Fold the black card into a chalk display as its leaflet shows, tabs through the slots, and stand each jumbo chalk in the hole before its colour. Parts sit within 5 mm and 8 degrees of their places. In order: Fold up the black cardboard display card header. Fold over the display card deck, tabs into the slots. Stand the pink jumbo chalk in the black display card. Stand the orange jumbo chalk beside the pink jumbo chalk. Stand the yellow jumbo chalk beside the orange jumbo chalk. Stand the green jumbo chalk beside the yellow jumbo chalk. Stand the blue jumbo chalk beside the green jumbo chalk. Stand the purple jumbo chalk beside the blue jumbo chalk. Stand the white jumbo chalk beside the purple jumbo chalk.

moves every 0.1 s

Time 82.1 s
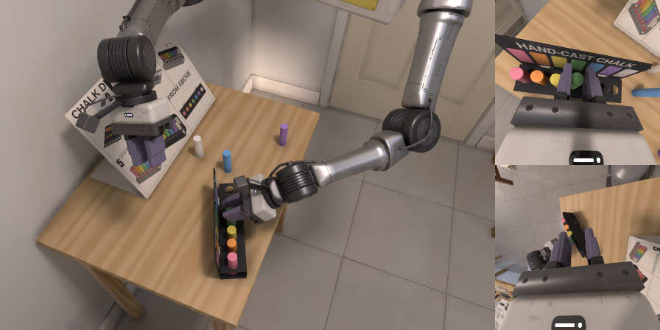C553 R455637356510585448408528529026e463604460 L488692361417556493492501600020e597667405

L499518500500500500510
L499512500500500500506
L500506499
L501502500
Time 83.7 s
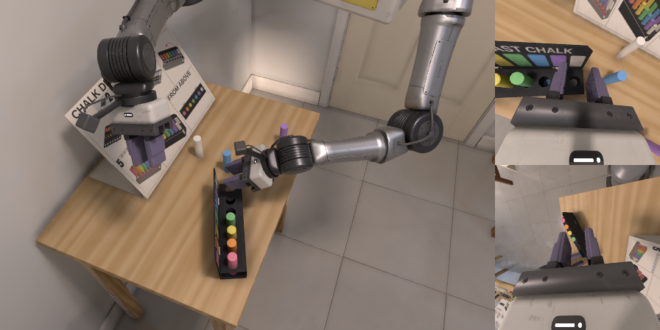C553 R455637356510585449408528529026e463604460 L487691388417556507509500600034e603674410

L497495553500506500500
L498497547500505500500
L498500538500504500500
L499501521
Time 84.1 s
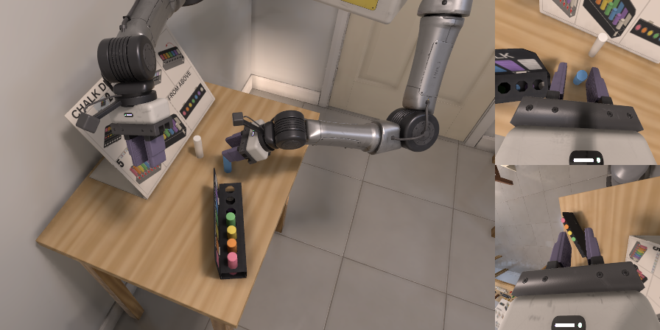C553 R455637356510585449408528529026e463604460 L486690408418556513516501599034e603678415

hold
hold
hold
L496508501
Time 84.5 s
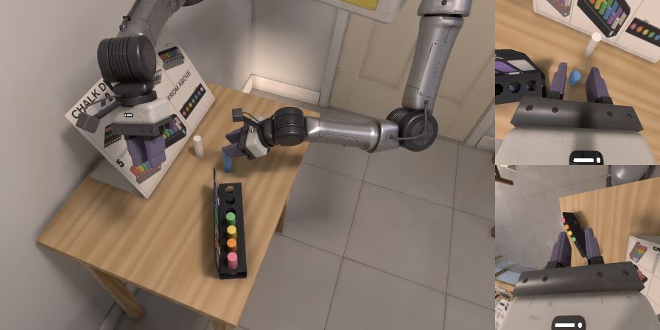C553 R455637355510585448408528529026e463604460 L486690410418556513517501599034e603679416

L493515502
L492518502
L495516501500500500481
L498512500
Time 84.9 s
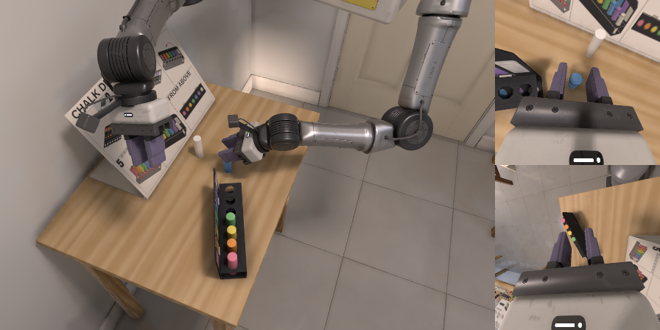C553 R455637356510585449408528529026e463604460 L483696410418556514517501599034e601680418

L499506500
L499502500
hold
hold
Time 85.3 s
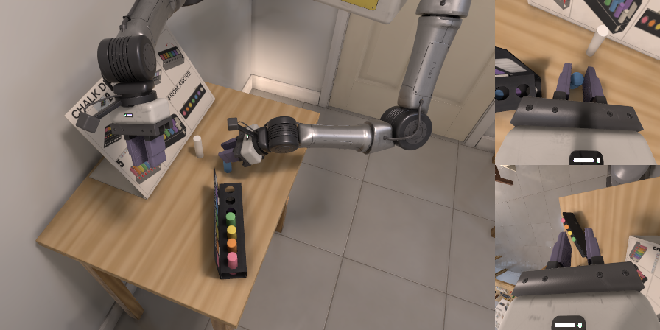C553 R455637356510585448408528529026e463604460 L483698410418556514517501599021e601680418

hold
hold
L501499500500500500493
L501493500
L500485499500500500504
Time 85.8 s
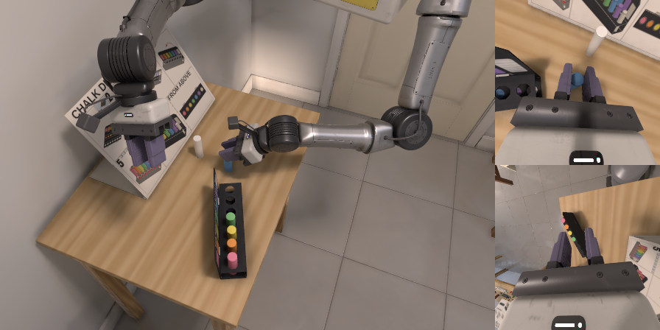C553 R455637356510585449408528529026e463604460 L483696410418556514517501599020e601680418

L500472497
L500464492500499500500
L501469479500496500500
L503482465500494500500
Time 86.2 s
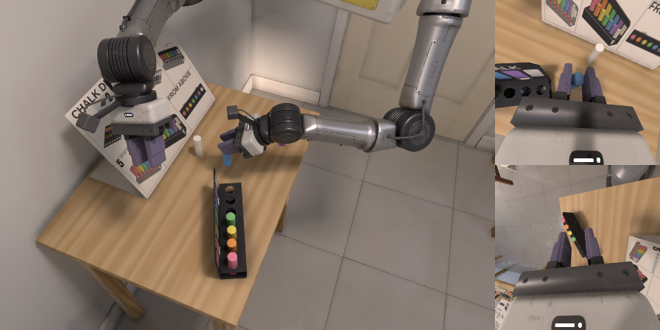C553 R455637356510585448408528529026e463604460 L484684405418556511513500599020e600677414

L504493457500493500500
L504498454500492501500
L503501454500492500500
L504501454500491500500
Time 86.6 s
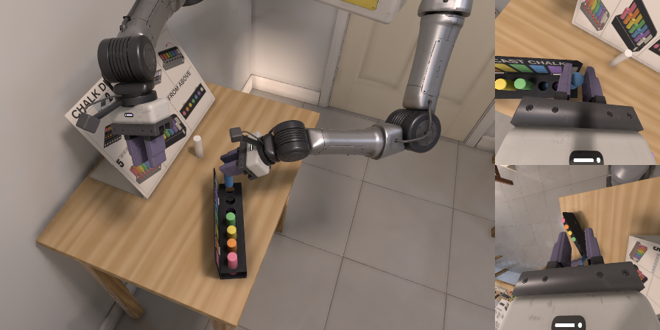C553 R455637356510585448408528529026e463604460 L485683386417556502503500600020e601673409

L504500454500491500500
L504501456500492500500
L503504469500495500500
L502506483500497500500
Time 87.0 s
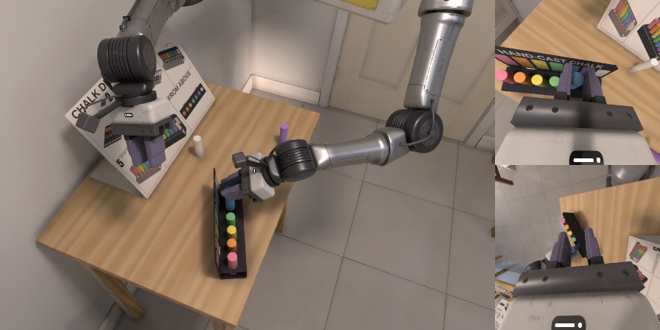C553 R455637355510585448408528529026e463604460 L487684370417556494493500600020e600669406

L501505494
hold
hold
hold
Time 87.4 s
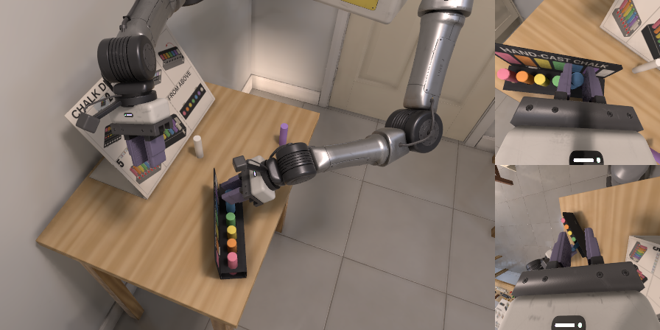C553 R455637356510585448408528529026e463604460 L487685369417556494492500600020e599669406

L500501500
L500503500
L500508500
L500511500e499506506
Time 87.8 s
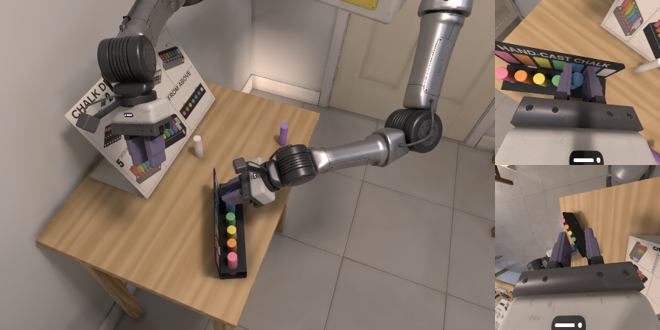C553 R455637356510585448408528529026e463604460 L487687369417556494492500600020e599669406

L500508500
hold
hold
hold
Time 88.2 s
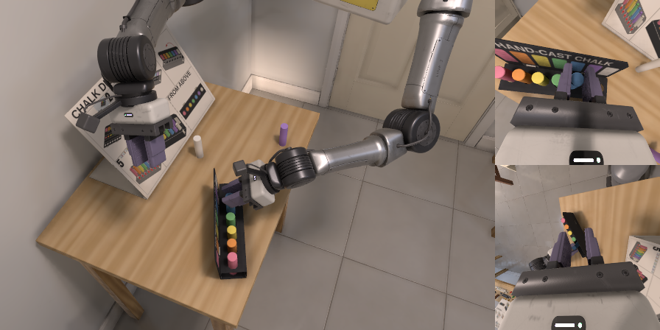C553 R455637356510585448408528529026e463604460 L487689369417556494492500600020e599670407

L500508500
L500516500
L500521500
L500518500500500500510
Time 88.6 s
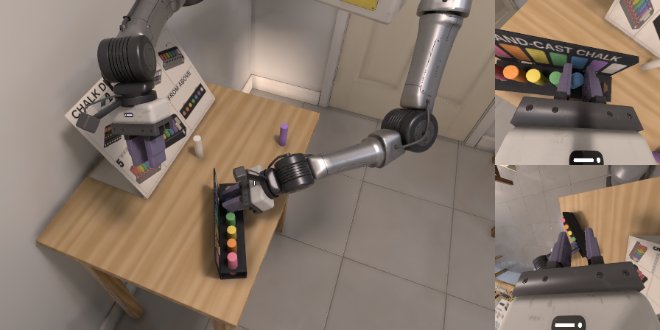C553 R455637356510585449408528529026e463604460 L487695369417556494493500600020e598672408

L500512500500500500507
L500505500
L500502500
L500501501
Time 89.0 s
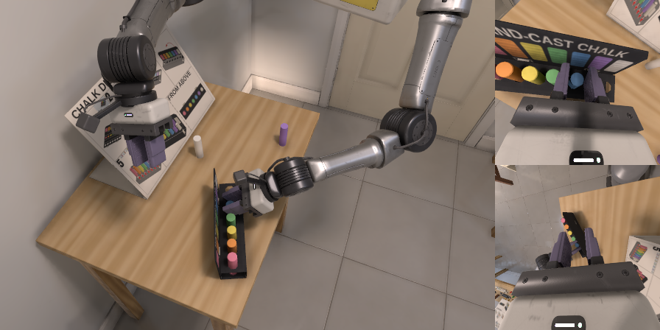C553 R455637356510585448408528529026e463604460 L487697369417556494492500600027e598672409

hold
L501499501
L506493500
L512486502500500500507
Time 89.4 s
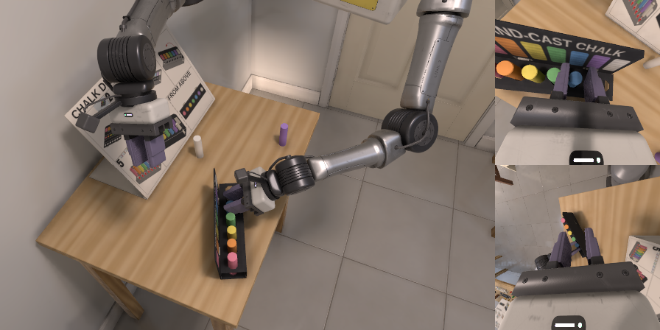C553 R455637356510585449408528529026e463604460 L488695370417556494492500600027e599672409

L520483512500501500500
L524485526500504500500
L526492540500506500500
L525499547500507500500
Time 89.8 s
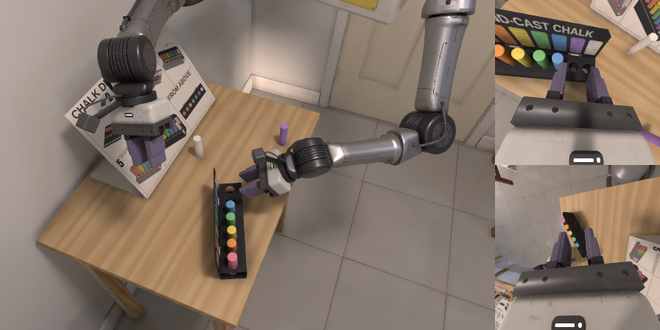C553 R455637356510585448408528529026e463604460 L498690382417556498498500600034e611675410

L524502551500508500500
L524502551500508500500
L524501551500508500500
L525501550501508500500
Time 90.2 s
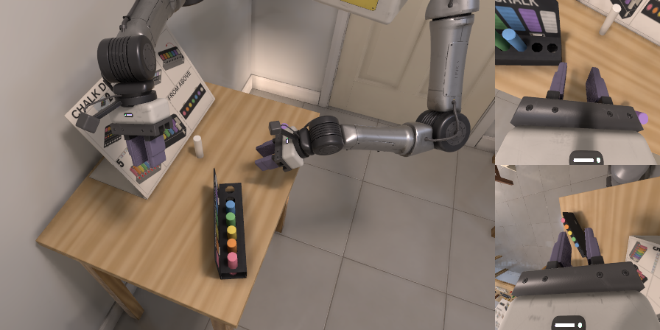C553 R455637356510585449408528529026e463604460 L508691403417556507509501600034e624679415

L527499550501508500500
L528498549500508500500
L528497549500509500500
L527497547500509500500
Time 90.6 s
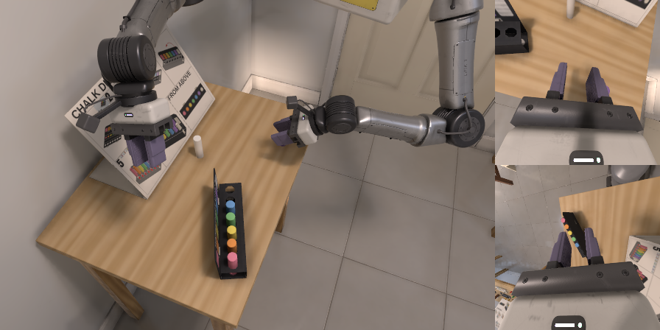C553 R455637356510585449408528529026e463604460 L518690420418556515518501598034e635681421

L524499542500508500500
L520501534500506500500
L512502520
hold
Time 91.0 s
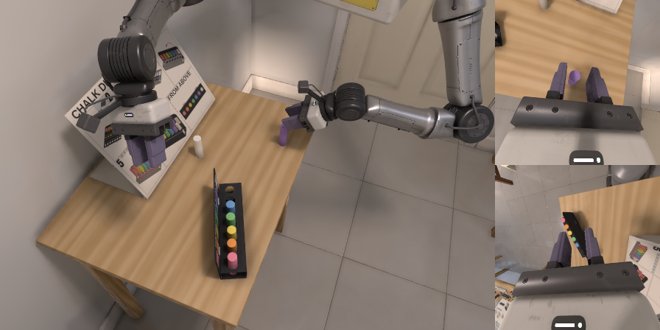C553 R455637356510585449408528529026e463604460 L527690435420556521526501596034e643681425

L499500500
hold
L499501500
L496508501
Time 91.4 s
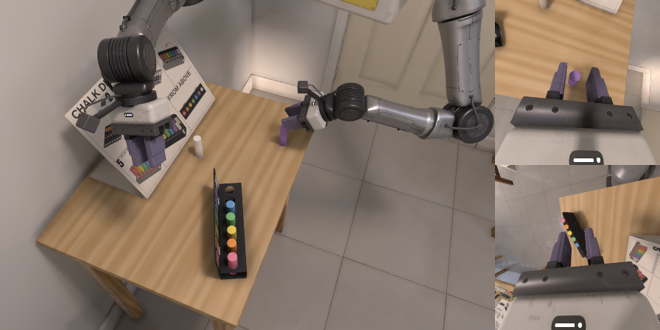C553 R455637356510585448408528529026e463604460 L526690435420556522527501596034e643682425

L492514502
L492517502
L494516501500500500481
L498512501
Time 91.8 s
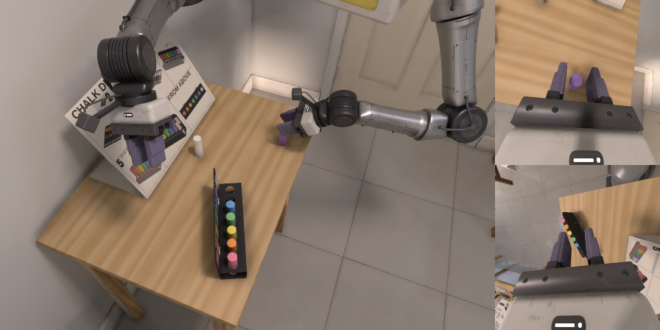C553 R455637356510585449408528529026e463604460 L523697435420556522527501596034e641683427

L500506500
L500502500
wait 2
L500501500500500500492
hold
L500499500
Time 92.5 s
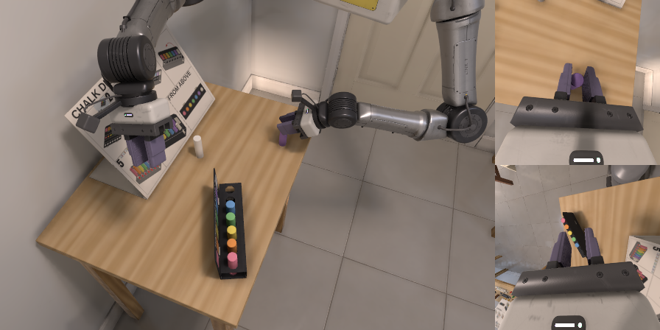C553 R455637356510585448408528529026e463604460 L523698435420556522527500596020e641684428

L500493500500500500504
L498484498
L490479485500497500500
L481478470500493500500
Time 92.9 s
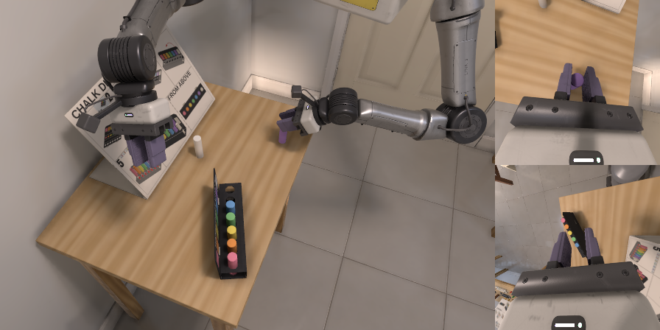C553 R455637356510585449408528529026e463604460 L522693433420556521525500597020e639683426

L473483457500490500500
L470488452500488500500
L469491450500488500500
L470492450500488501500
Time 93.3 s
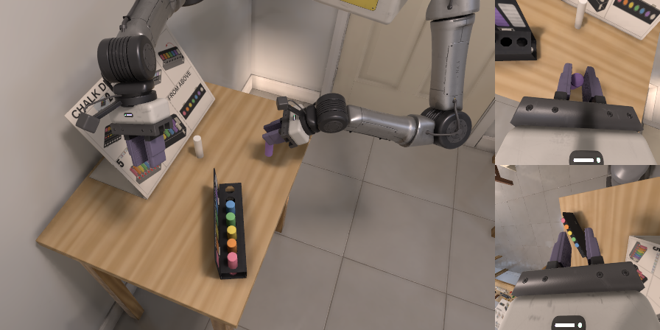C553 R455637356510585448408528529026e463604460 L510687414418556509510500599020e626683421

L470492451499489501500
L470493453499490500500
L471495455500492500500
L471497458500494500500
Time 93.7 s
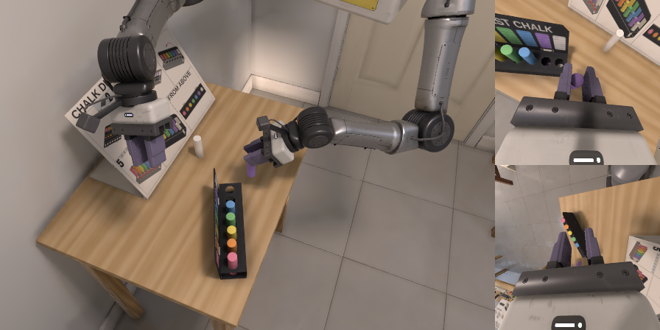C553 R455637356510585448408528529026e463604460 L498684395417556497497500600020e613680416

L472497459
L473498462500498500500
L481502472
L489506484
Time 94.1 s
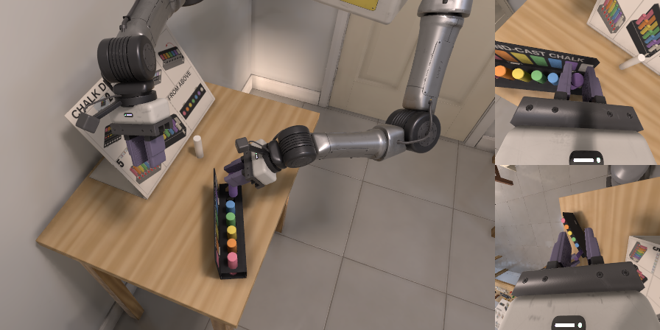C553 R455637355510585448408528529026e463604460 L487684379417556495493500600020e601674410

L496506494
hold
L500500500
hold
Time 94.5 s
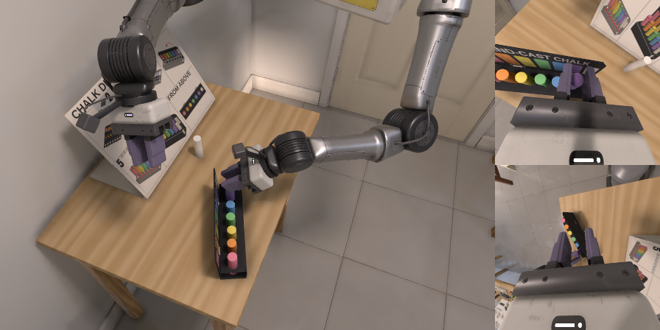C553 R455637356510585448408528529026e463604460 L486685378417556494493500600020e600673410

hold
L500501500
L500502499
L500507499
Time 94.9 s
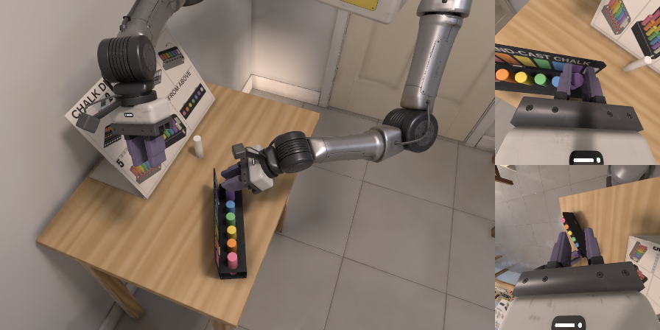C553 R455637356510585448408528529026e463604460 L486685378417556494493500600020e600673410

L500510500
L500508501
L500503501
hold
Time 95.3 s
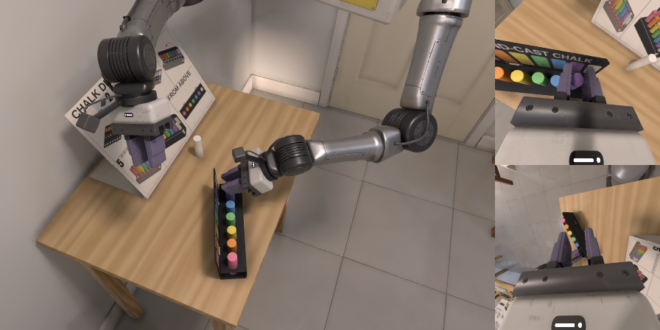C553 R455637356510585449408528529026e463604460 L486688378417556494493500600020e600674411

hold
L500508500
L500516500
L500521500
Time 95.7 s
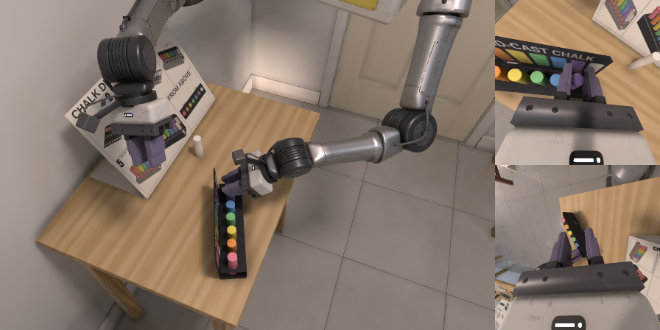C553 R455637356510585448408528529026e463604460 L486692378417556494493500600020e600675412

L500519500500500500510
L500513500500499500506
L500505500
L500501500
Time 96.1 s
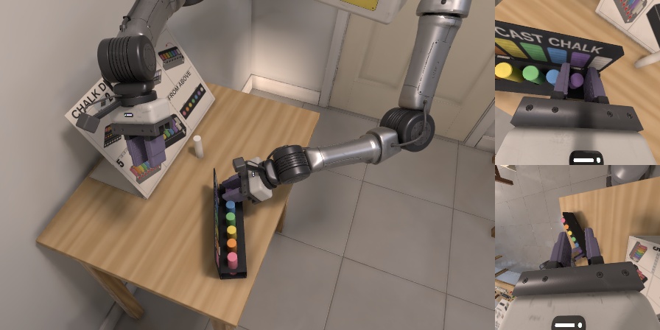C553 R455637356510585449408528529026e463604460 L486697378417556494492500600030e600676413

L500501500
hold
L501499501
L506492501
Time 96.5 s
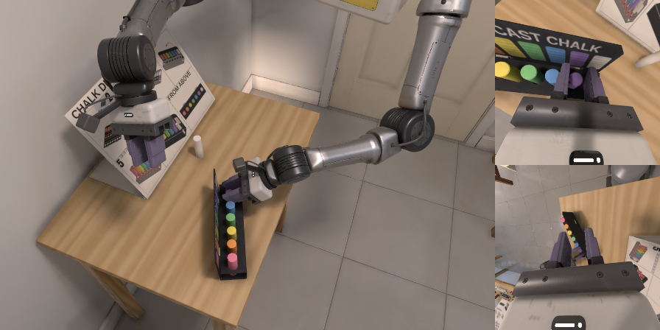C553 R455637356510585448408528529026e463604460 L486697378417556494492500600026e600676413

L511485503500501500507
L511484516500506500500
L505487532500511500500
L491493545500512500500
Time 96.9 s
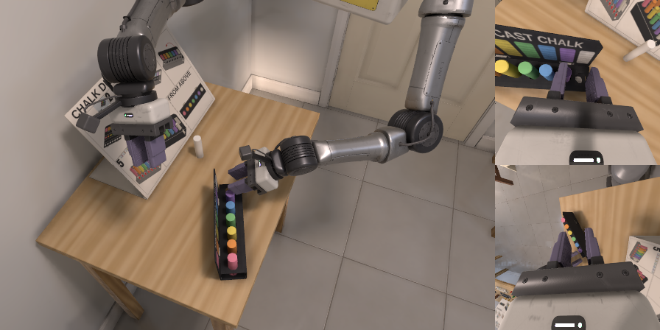C553 R455637355510585448408528528026e463604460 L490691384417556500500500600033e605676412

L478497550500511500500
L469498550500510500500
L467496547500508500500
L466496545500507500500
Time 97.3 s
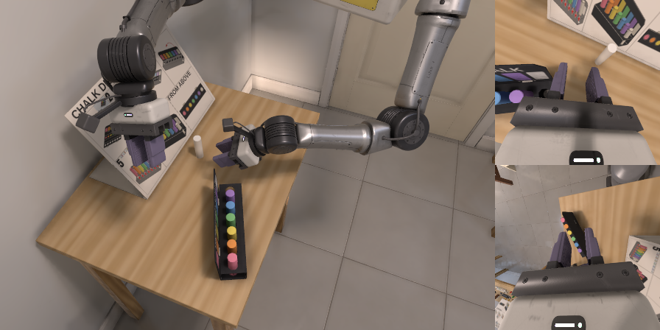C553 R455637356510585449408528529026e463604460 L479690404418556511514500599033e596677416

L467496545500506500500
L470499540500505500500
L476501532500504500500
L486502518
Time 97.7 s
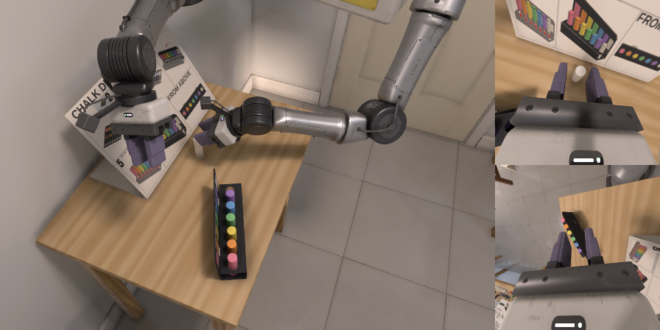C553 R455637356510585449408528529026e463604460 L466690421419556518521500598033e584677422

L496501506500501500500
hold
L501500500
L499501501
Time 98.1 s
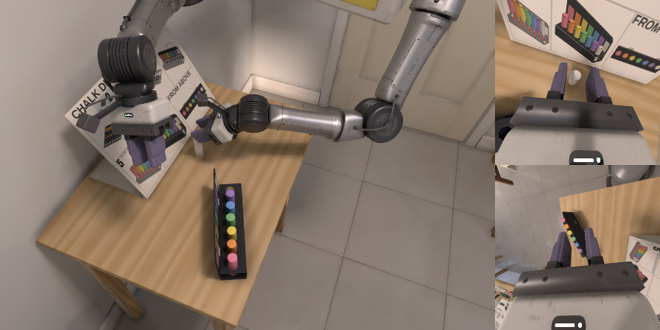C553 R455637355510585448408528529026e463604460 L465690422419556518522501597033e583677422

L495508502
L493515502
L493518502
L495516501500500500481
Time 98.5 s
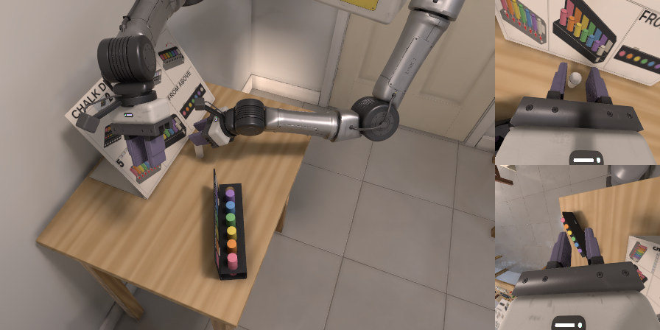C553 R455637356510585449408528529026e463604460 L463695423419556518522500597033e581678424

L497511500
L499506500
hold
hold
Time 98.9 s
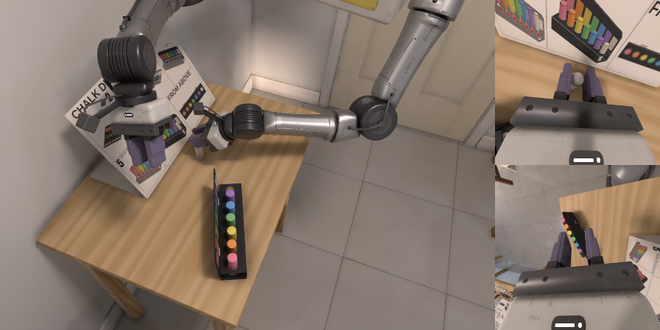C553 R455637356510585448408528529026e463604460 L462698423419556518522500597021e581678425

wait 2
L500500500500500500493
L500499500
L500493500e499500502
L500483499
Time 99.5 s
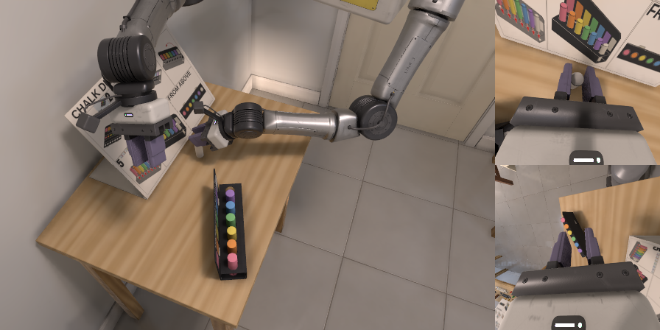C553 R455637356510585448408528529026e463604460 L462696423419556518522500597020e580678425

L502471497500499500504
L505463491500498500500
L513470480500496500500
L520483468500493500500
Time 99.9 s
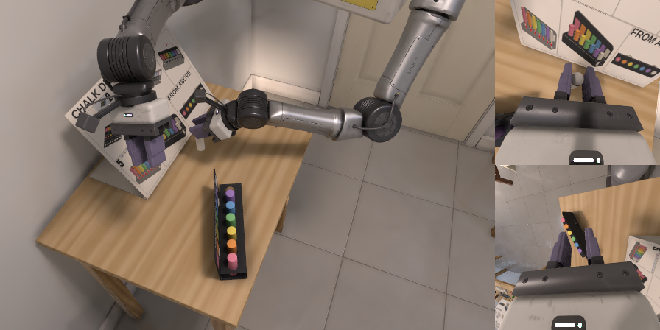C553 R455637356510585448408528529026e463604460 L466684418418556515518501598020e582676421

L525495461500491500500
L525499460500491500500
L525501460500491500500
L525501459500490500500
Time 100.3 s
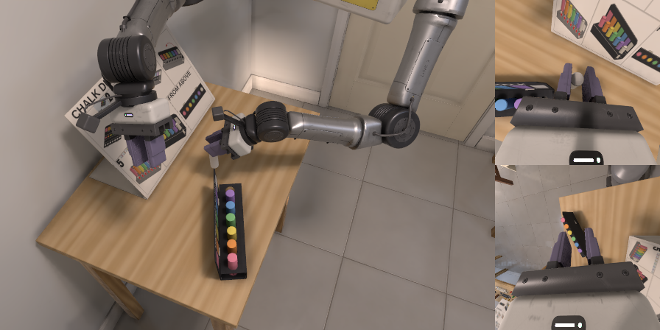C553 R455637356510585448408528529026e463604460 L476683401417556504505500600020e591676416

L525502459500490500500
L524502461500491500500
L518504472500494500500
L510506484500496500500
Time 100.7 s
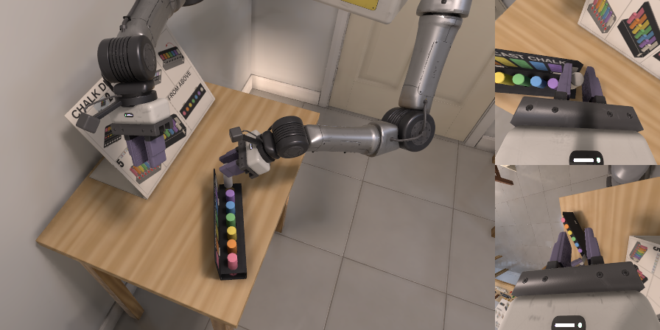C553 R455637355510585448408528529026e463604460 L485684387417556495494500600020e599676413

L504505494
hold
hold
hold
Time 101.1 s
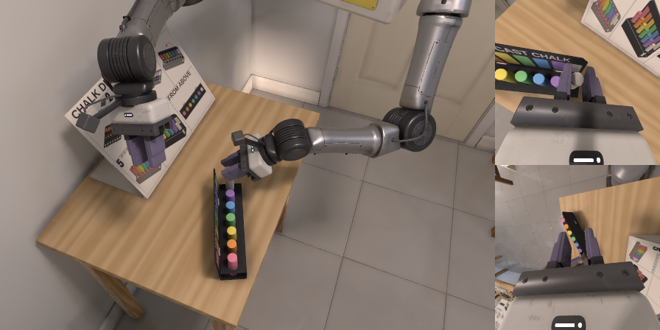C553 R455637356510585448408528529026e463604460 L486685386417556494493500600020e601676413

L500500499
L500501498
L500502498
L500503499
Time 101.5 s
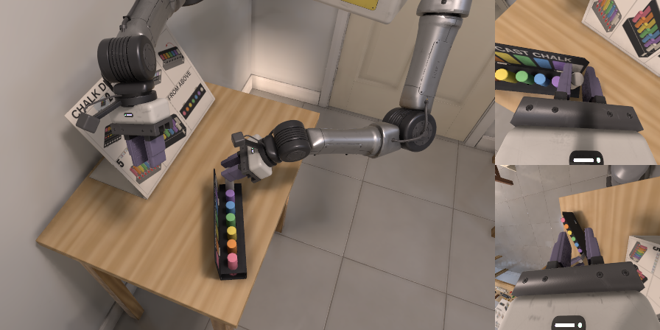C553 R455637356510585448408528529026e463604460 L486686386417556494493500600020e601676413

L500506500
L500509500
L501507500
hold
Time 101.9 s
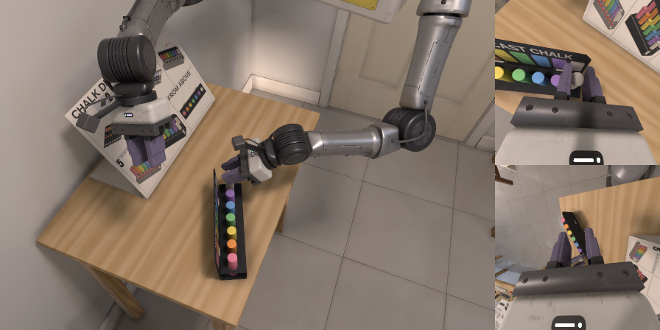C553 R455637356510585449408528529026e463604460 L486689386417556494493500600020e601677414

hold
hold
L500508500
L500516500
L500520500
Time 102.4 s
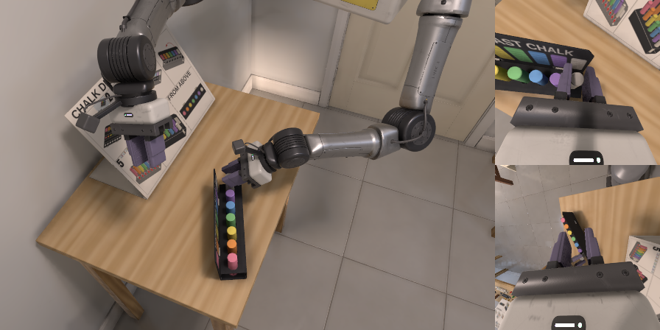C553 R455637356510585448408528529026e463604460 L486693386417556494493500600020e601677415

L500518500500500500510
L500512500500500500507
L500506500
hold
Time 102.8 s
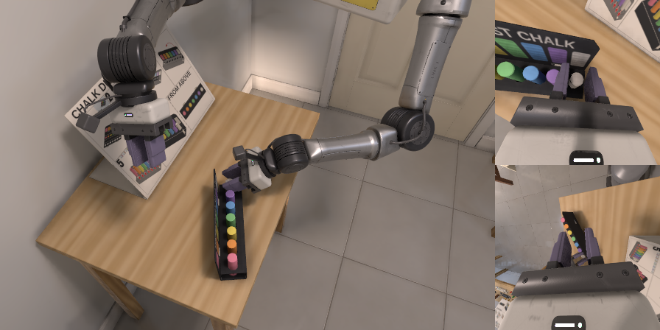C553 R455637356510585448408528529026e463604460 L486697386417556494493500600030e601678416

L500501501
hold
hold
L504495501
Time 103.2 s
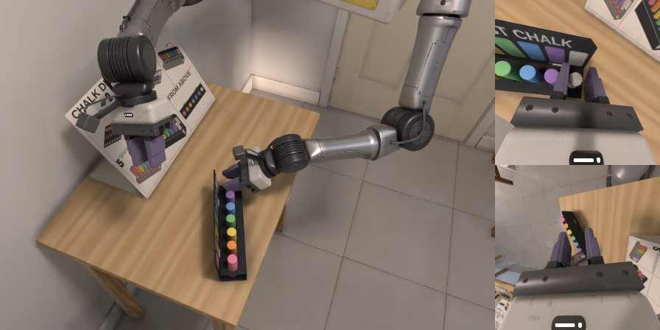C553 R455637356510585448408528529026e463604460 L486697386417556494493500600027e601678416

L510489501500500500507
L518479501e516501498
L525473501
L531470502
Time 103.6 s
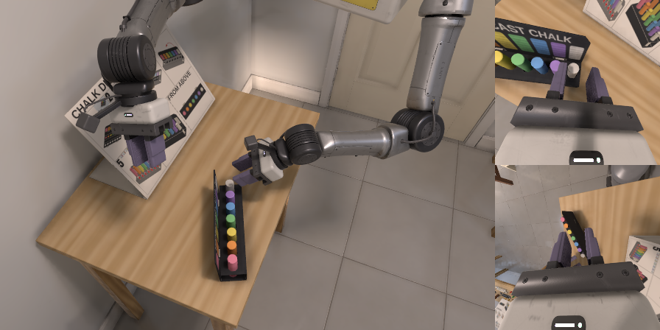C553 R455637356510585448408528529026e463603460 L494688387417556494493500600034e607679415

L536471502
L538471502
L535473502
L522483501
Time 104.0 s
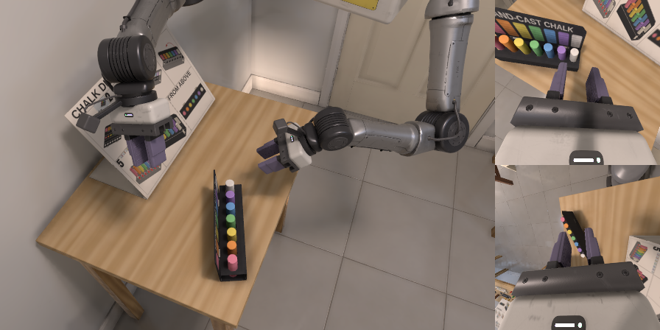C553 R455637356510585448408528529026e463604460 L509676388417556494493501600034e621677412

L508494501
hold
hold
hold
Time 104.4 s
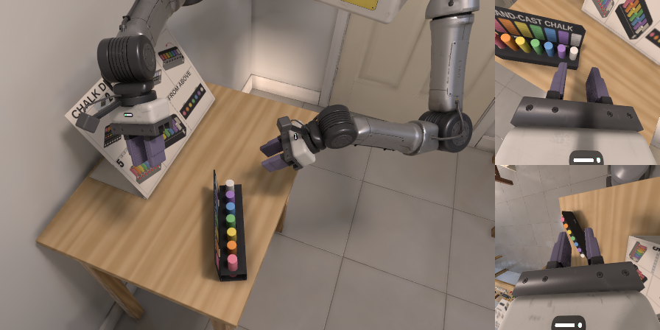C553 R455637356510585449408528529026e463604460 L510676388417556494493500600034e623676412

hold
hold
hold
hold
